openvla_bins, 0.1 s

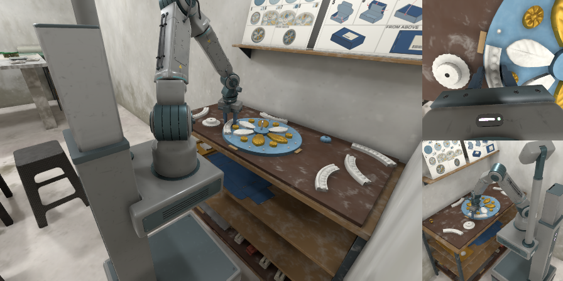R 98 -94 1019, 7 79 62, 86 26 -43, 41. Base. Camera 458, 2 -87 -49

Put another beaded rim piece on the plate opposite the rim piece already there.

128 126 127 128 128 128 94 128 128 128
